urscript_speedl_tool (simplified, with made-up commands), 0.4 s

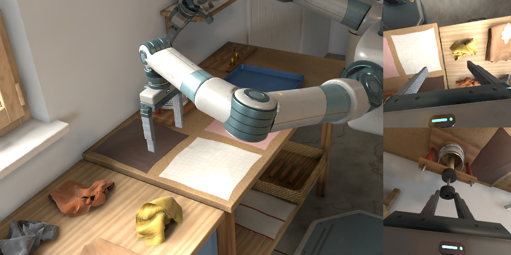R -152 716 1700, -54 82 19, -34 0 -94, 47. L -130 763 1157, 0 100 0, -53 0 -85, 128. Base. Camera 990, -4 54 84, 100 7 0

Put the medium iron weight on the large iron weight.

right: speedl(in_tool([0.015, -0.001, 0.021, 0.00, 0.00, 0.00]), a=5)
right: rq_move(182)
left: speedl(in_tool([0.000, 0.000, 0.000, 0.00, 0.00, 0.00]), a=5)
left: rq_move(0)
set_base([0.000, 0.000, 0.000])
